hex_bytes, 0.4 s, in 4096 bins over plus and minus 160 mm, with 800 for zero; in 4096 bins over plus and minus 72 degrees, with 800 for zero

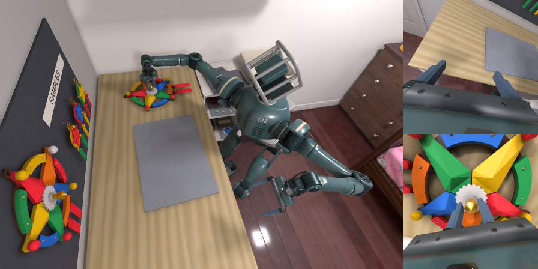R -296 1020 1138, 1 100 1, -68 1 -73, 35. L 283 864 314, -76 64 -10, -23 -13 96, 110. Base. Camera 1077, 4 81 59, 100 -5 0

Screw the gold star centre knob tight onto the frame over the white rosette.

7FE8057FD7F67FD406AF6800800800800800800000800800800
